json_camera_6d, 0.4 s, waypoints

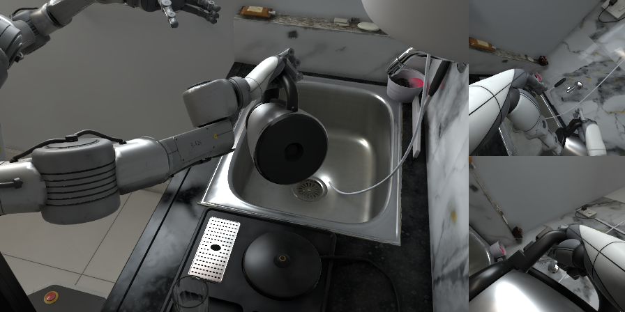R 141 -144 980, 82 30 49, 34 -94 2, 0, tips 25 81 121, 25 86 104, 6 46 67, -12 37 62. L -92 -329 1050, 65 66 -39, -72 37 -58, 104, tips 9 10 133, 25 -112 135, 6 -113 135, -11 -113 131. Camera 809, -1 -74 -68
{"right": {"position": [0.141, -0.144, 0.980], "rotation": [-0.470, -0.149, 0.870, 0.338, -0.941, 0.021], "gripper": 0.000, "thumb": [0.025, 0.081, 0.121], "index": [0.025, 0.086, 0.104], "middle": [0.006, 0.046, 0.067], "ring": [-0.012, 0.037, 0.062]}, "left": {"position": [-0.092, -0.329, 1.050], "rotation": [0.237, -0.658, -0.714, -0.725, 0.369, -0.581], "gripper": 0.104, "thumb": [0.009, 0.010, 0.133], "index": [0.025, -0.112, 0.135], "middle": [0.006, -0.113, 0.135], "ring": [-0.011, -0.113, 0.131]}}

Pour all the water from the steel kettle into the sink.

{"right": {"position": [0.149, -0.148, 0.939], "rotation": [-0.423, -0.383, 0.821, 0.588, -0.806, -0.073], "gripper": 0.000, "thumb": [0.028, 0.096, 0.110], "index": [0.025, 0.079, 0.103], "middle": [0.005, 0.047, 0.065], "ring": [-0.013, 0.040, 0.058]}, "left": {"position": [-0.092, -0.329, 1.050], "rotation": [0.236, -0.658, -0.715, -0.725, 0.371, -0.581], "gripper": 0.104, "thumb": [0.009, 0.010, 0.133], "index": [0.025, -0.112, 0.135], "middle": [0.006, -0.113, 0.135], "ring": [-0.011, -0.113, 0.131]}}
